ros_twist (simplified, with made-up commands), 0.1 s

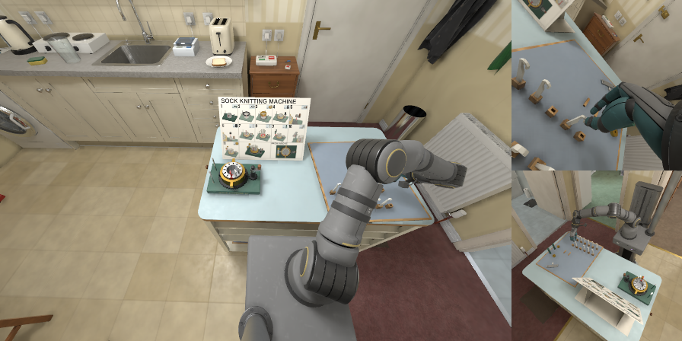R 402 -358 111, 0 0 -100, 100 6 0, 2, tips 13 29 105, 13 50 106, 5 36 62. Base. Camera 13 160 698, 58 1 -81, 2 -100 0

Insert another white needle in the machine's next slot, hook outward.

twist: {linear: {x: -0.003, y: 0.007, z: 0.007}, angular: {x: 0.00, y: 0.00, z: 0.00}}
gripper: {position: 0.001}
thumb: {thumb_x: 0.000, thumb_y: 0.000, thumb_z: 0.000}
index: {index_x: 0.000, index_y: 0.000, index_z: 0.000}
middle: {middle_x: 0.000, middle_y: 0.000, middle_z: 0.000}
cmd_vel: {linear: {x: 0.000, y: 0.000}, angular: {z: 0.00}}
